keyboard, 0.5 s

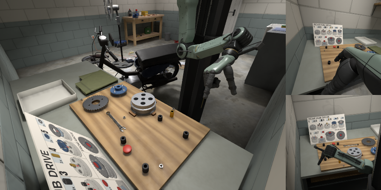R 322 338 498, 7 88 -47, -99 0 -16, 80, tips 20 -13 148, 19 120 150, 8 52 90, -13 48 80. Base. Camera 534, -1 56 83, 100 2 0

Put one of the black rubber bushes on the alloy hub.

> a73 f33 s34 k5 q6 l1 x28 thumb 0 18 0 index 0 -17 0
